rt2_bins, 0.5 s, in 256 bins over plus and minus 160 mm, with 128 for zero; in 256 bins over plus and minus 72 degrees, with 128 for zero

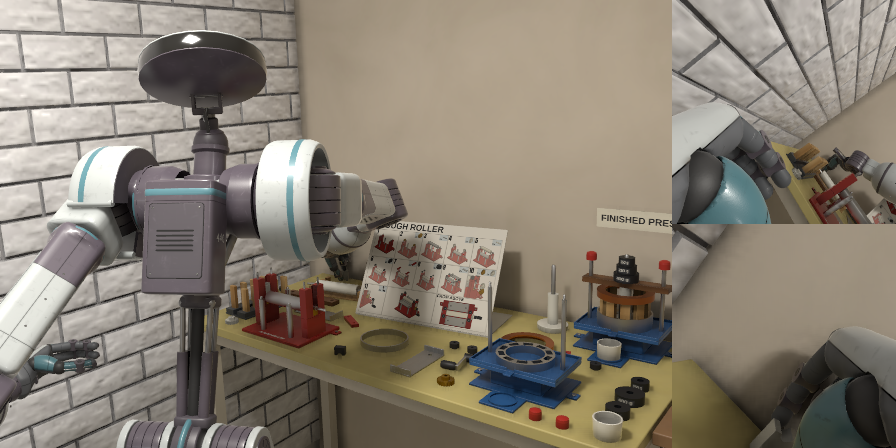R 1024 -79 37, 40 -18 -90, 89 -15 43, 11, tips 28 34 154, 30 80 155, 8 50 80. L 135 370 82, 46 -89 -4, -89 -46 -3, 60, tips 21 -18 153, 30 -98 155, 6 -98 154. Base. Camera -1166 -510 675, 96 20 -20, 19 -98 -5

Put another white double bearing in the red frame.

0 128 128 128 128 128 128 255 128 135 128 128 119 128 128 128 128 128 128 128 128 128 128 127 128 128 128 128 128 128 128 128 128 128 128 128
